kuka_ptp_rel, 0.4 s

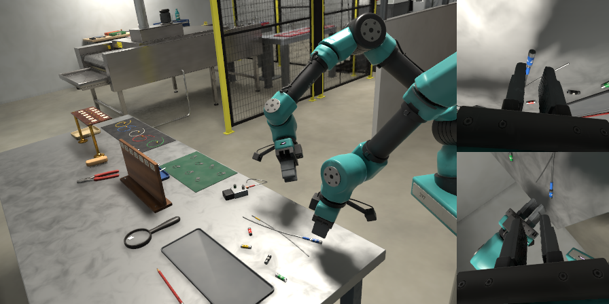R joints -6 38 91 45 49 -4, 643 -81 143, 10 80 -59, -30 -54 -78, 20. L joints -18 38 120 -49 19 27, 598 73 55, 23 -15 -96, 58 81 1, 20. Camera 855 827 673, -4 -91 -42, -99 9 -11

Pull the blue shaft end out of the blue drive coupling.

L: PTP_REL {A1 0.12, A2 0.36, A3 -0.09, A4 -0.64, A5 -0.20, A6 0.56}
